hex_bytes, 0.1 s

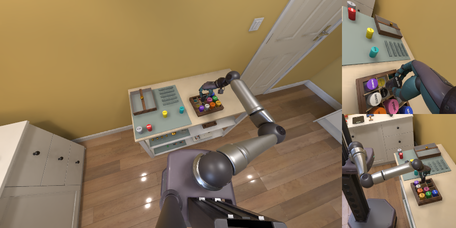R 253 671 567, 0 100 -1, -88 0 48, 27, tips 16 25 124, 25 67 126, 5 66 125, -10 43 56, -22 42 50. Base. Camera 812, 0 86 52, 100 0 0

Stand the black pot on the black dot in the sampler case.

7E67E4825800800800DFD800800800800800800800800800800800800800800800800800800
